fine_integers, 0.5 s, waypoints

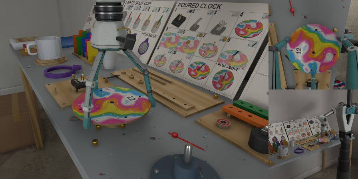R 412 -95 36, 0 0 -100, -86 52 1, 175, tips 0 -100 197, 87 50 196, -85 49 198. Camera 178 -519 284, 53 75 -39, 82 -58 0
41167,-9453,3568,15416,-27345,-91,17490,0,-9996,19670,8693,5037,19647,-8519,4920,19773

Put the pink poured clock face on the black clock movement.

41161,-9635,3390,15403,-27346,-54,17207,100,-8931,19975,7207,4156,20166,-7263,4143,20235
